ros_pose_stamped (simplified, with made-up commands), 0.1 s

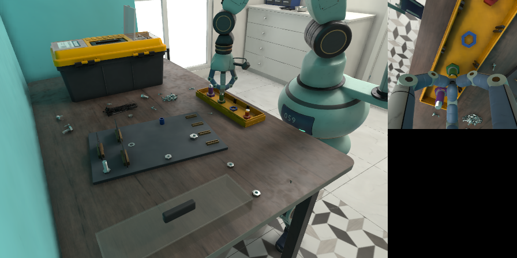R 247 -197 56, -2 -1 -100, 99 -12 -1, 8, tips 0 -15 132, 13 8 132, -5 3 128. Base. Camera 835 505 453, -46 -71 -53, -83 55 -1
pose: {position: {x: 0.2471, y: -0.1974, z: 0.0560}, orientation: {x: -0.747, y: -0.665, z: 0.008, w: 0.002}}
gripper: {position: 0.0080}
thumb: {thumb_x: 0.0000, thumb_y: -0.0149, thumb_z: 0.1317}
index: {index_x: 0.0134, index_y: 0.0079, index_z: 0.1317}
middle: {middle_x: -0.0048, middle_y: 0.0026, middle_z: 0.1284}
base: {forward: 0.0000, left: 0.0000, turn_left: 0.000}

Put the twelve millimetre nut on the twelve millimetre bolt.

pose: {position: {x: 0.2477, y: -0.1994, z: 0.0541}, orientation: {x: -0.802, y: -0.597, z: 0.004, w: 0.000}}
gripper: {position: 0.0003}
thumb: {thumb_x: 0.0000, thumb_y: -0.0103, thumb_z: 0.1296}
index: {index_x: 0.0065, index_y: 0.0029, index_z: 0.1278}
middle: {middle_x: -0.0046, middle_y: 0.0024, middle_z: 0.1282}
base: {forward: -0.0001, left: 0.0000, turn_left: 0.000}
